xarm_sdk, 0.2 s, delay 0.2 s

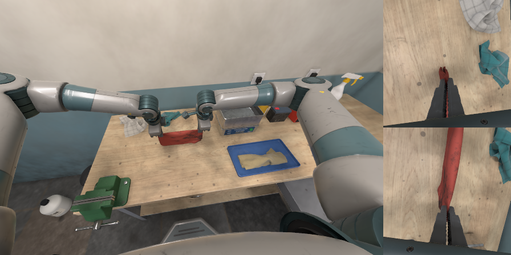R 593 -123 1035, 28 0 -96, 96 0 28, 4. L 592 95 1035, 28 0 -96, 96 0 28, 5. Base. Head -8 48. Camera 136 -11 1582, 66 -9 -75, -14 -99 0
right.set_servo_cartesian([593.4, -123.2, 1034.8, 164.0, 0.1, 90.0])
right.set_gripper_position(29)
left.set_servo_cartesian([592.4, 95.2, 1035.1, 163.8, -0.2, 90.2])
left.set_gripper_position(30)
base.move(0.0, 0.0, 0.0)
head.move(-8.0, 48.1)

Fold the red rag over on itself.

right.set_servo_cartesian([561.8, -122.7, 1003.1, 156.2, -0.1, 90.0])
right.set_gripper_position(20)
left.set_servo_cartesian([561.6, 95.1, 1003.5, 156.0, -0.6, 90.4])
left.set_gripper_position(25)
base.move(-0.1, 0.0, 0.0)
